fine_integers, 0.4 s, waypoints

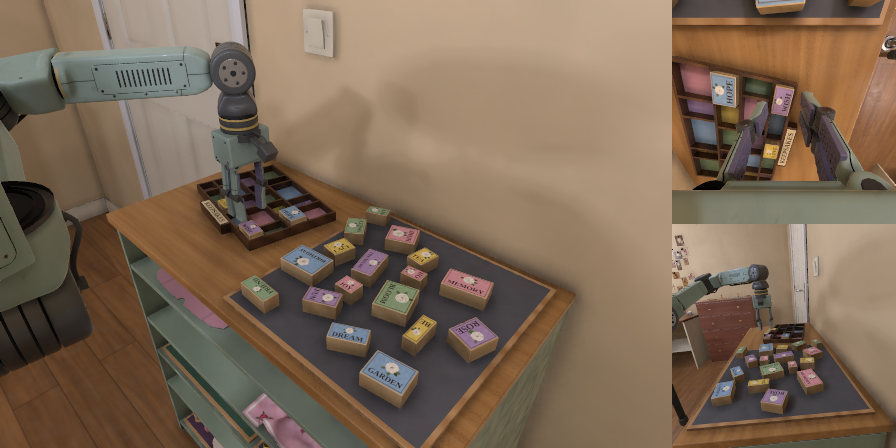R 643 65 89, 1 1 -100, -97 25 0, 41. Base. Camera 107 -429 494, 73 42 -53, 50 -87 0
64266,6532,8870,-19209,24722,64,4129,0,0,0

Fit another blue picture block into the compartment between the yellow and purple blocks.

57663,-6802,8960,-21743,22628,54,4130,-11,-3,1
